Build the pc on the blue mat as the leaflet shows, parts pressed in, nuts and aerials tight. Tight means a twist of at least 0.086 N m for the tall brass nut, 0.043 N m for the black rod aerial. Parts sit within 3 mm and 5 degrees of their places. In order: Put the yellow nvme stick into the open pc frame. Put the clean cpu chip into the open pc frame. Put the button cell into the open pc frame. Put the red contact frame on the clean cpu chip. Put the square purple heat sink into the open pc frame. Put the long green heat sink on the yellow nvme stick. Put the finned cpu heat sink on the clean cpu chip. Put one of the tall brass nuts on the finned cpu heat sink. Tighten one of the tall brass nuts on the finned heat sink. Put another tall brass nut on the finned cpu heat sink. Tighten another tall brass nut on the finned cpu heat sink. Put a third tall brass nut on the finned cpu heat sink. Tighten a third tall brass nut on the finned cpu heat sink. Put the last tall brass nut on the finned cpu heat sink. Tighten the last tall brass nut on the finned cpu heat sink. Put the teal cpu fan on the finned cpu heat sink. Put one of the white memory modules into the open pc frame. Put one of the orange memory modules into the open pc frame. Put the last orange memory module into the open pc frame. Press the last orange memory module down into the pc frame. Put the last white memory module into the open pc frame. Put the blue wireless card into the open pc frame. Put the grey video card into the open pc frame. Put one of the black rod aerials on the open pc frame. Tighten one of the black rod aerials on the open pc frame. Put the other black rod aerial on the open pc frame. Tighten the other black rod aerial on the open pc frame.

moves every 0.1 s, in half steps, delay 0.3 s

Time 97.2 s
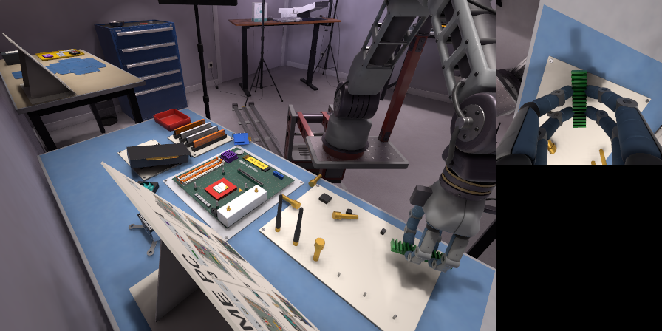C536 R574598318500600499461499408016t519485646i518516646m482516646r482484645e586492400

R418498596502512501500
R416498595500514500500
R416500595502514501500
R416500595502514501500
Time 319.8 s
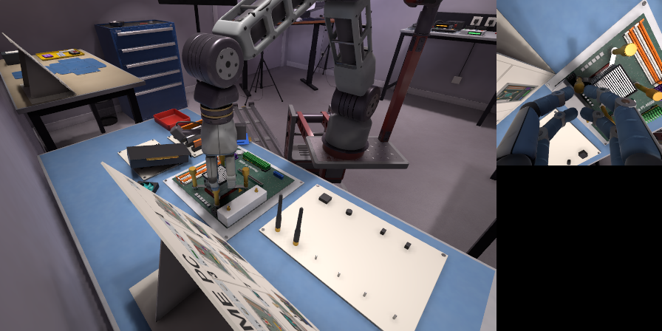C536 R484587354500600500491500600015t517484645i518515646m482509643r482489643e550495414

R495498501t500498500i500502500m500505501r500495501
R472492509500504500500t500494500i500506500m500506500r500494500
R444488517500508500500t500491500i500509500m500509500r500491500
R420492523501512498500t500490500i500511500m500511500r500490500
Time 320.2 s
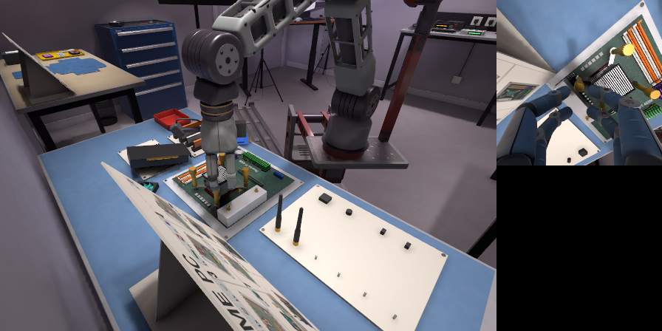C536 R484586354500600500491500600025t518479646i518521647m482520646r482480646e550495414

R404498528500514500500t500489500i500511500m500512500r500488500
R394500532500514500500t500489500i500511500m500512500r500488500
R392500533500514500500i500509500m500509500r500491500
R391502534500512500500
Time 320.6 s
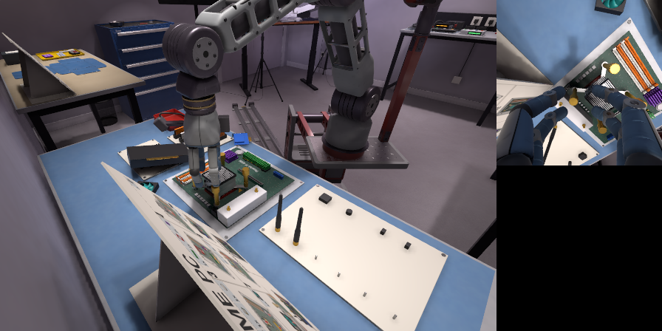C536 R474584357500600500496500600042t518471646i518529647m482529646r482472647e544498414

R391504534499512502500
R392510533499512502500
R403522530500512500500
R433548521
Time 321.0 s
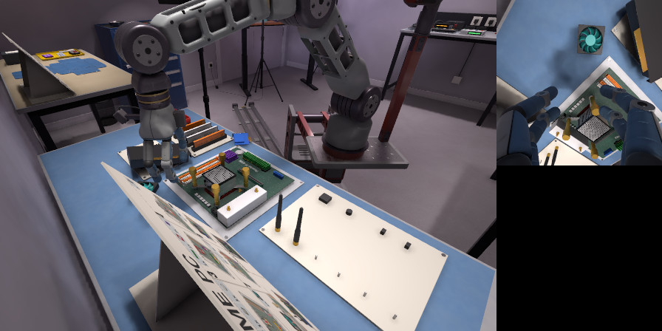C536 R451584364501600500506500600064t518460646i518540647m482540646r482460647e529509414

R462566510
R481564505
R489548503
R496524502
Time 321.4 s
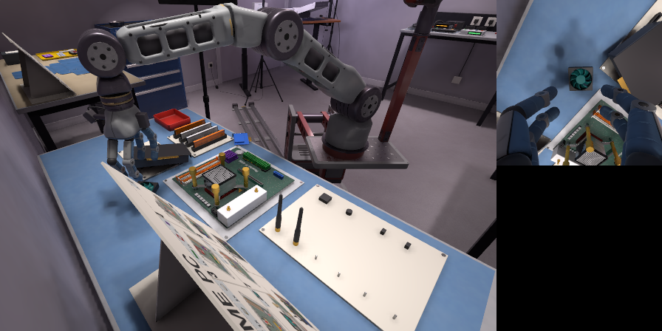C536 R431589370501600500514500599065t518460646i518541647m482541646r482460647e514526414

hold
hold
R501500498
hold
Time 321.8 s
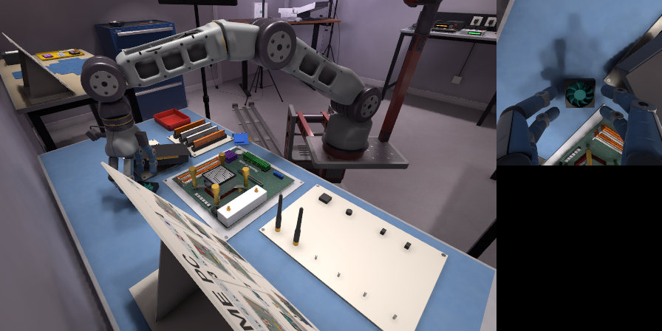C536 R428600371501600500514500599065t518460646i518541647m482541646r482460647e512530413

hold
hold
R502516501502502501500t500498500i500502500m500502500r500498500
R504530500501504503500t500496500i500503500m500503500r500496500
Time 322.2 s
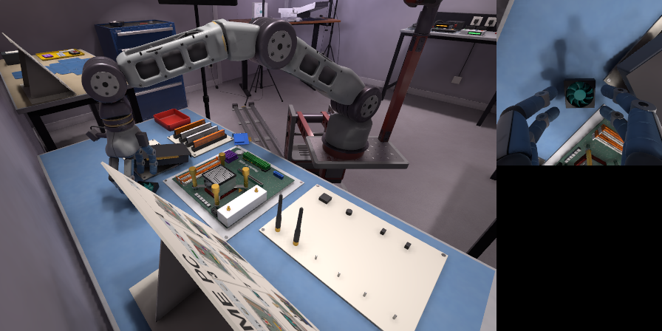C536 R428600371500600500514500599065t518460646i518541647m482541646r482460647e512529413

R503530499r500497500
R501520498
R500518500
R500514500
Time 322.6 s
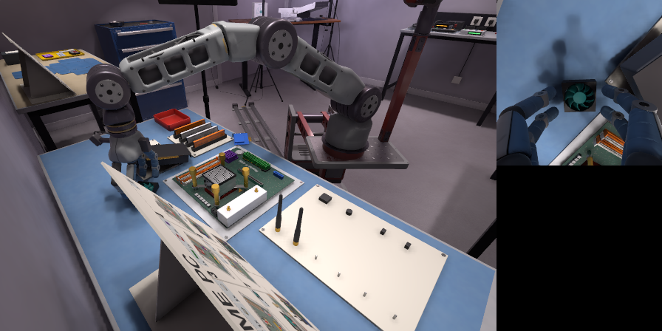C536 R429604371499600500516500599069t518457646i518543647m482543646r482457647e512529413

R500508500
hold
hold
Rt500502500i500498500m500498500r500502500
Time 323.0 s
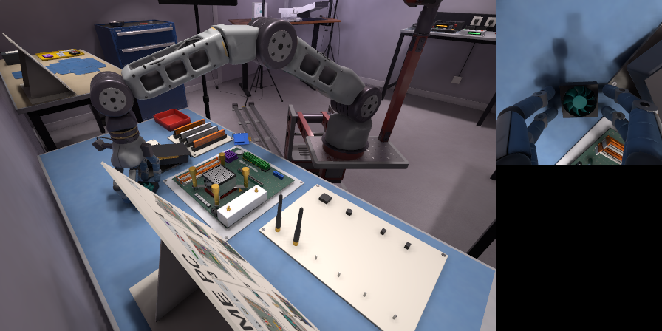C536 R429607371499600500516500599071t518456646i518543647m482543646r482457647e512529413

Rt500505500i500495500m500495500r500505500
Rt500509500i500492500m500491500r500509500
Rt500510500i500490500m500489500r500511500
Rt500504500i500497500m500498500r500502500
Rt500506499i500489498m500490498r500510498
Rt500515496i500477494m500477494r500523494
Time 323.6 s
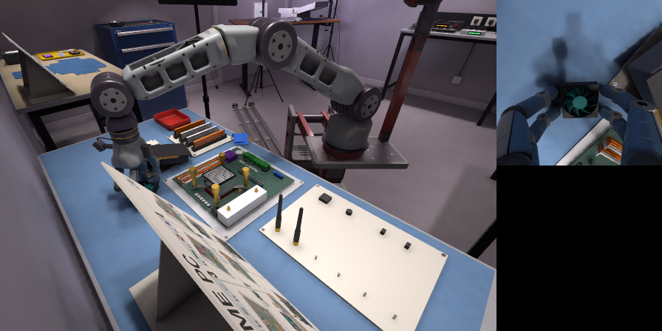C536 R429607371499600500516500599059t518463647i518538647m482537646r482463647e512529413

Rt500524493i500466489m500465489r500534489
Rm500467490
hold
hold
R509472500500496500500
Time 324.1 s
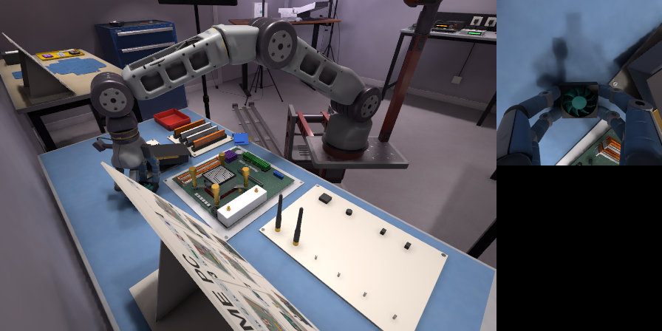C536 R429607371499600500516500599052t518466646i518534646m482534646r482466646e512529413

R516442500500488500500
R523416499500478500500
R533412498501470498500
R556416499500462500500
R579440499500456500500
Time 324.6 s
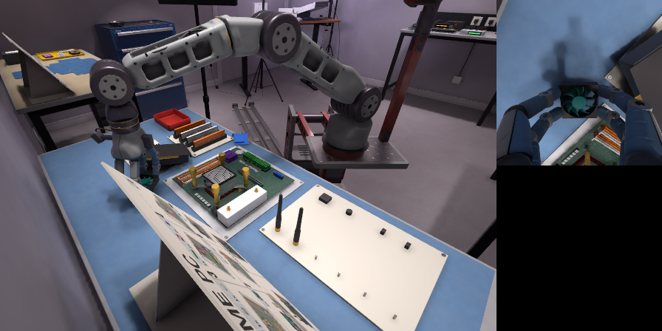C536 R431599371499600500510500600052t518466646i518534646m482534646r482466646e514526414

R598466498500454500500
R610490496501454498500
R615498496500454500500
R612500497500454500500
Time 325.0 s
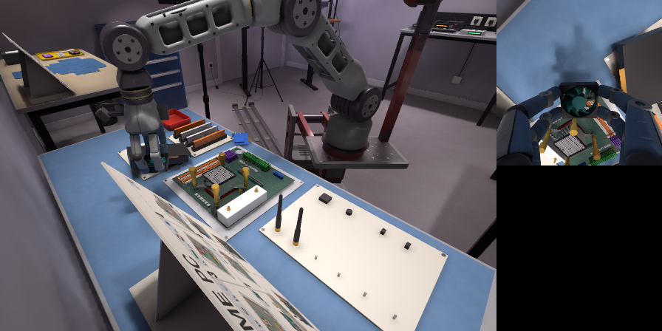C536 R445584371499600500480500598052t518466646i518534646m482534646r482466646e524512416

R602502498501456498500
R589508498501460498500
R563520499500472500500
R537528500500484500500
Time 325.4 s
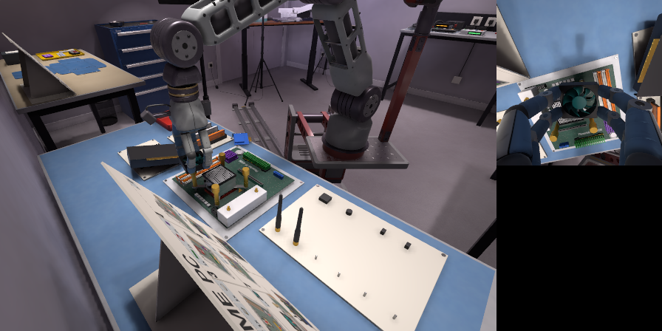C536 R469584370499600500448499586052t518466646i518534646m482534646r482466646e542496420

R514522499501492498500
hold
hold
R500500500
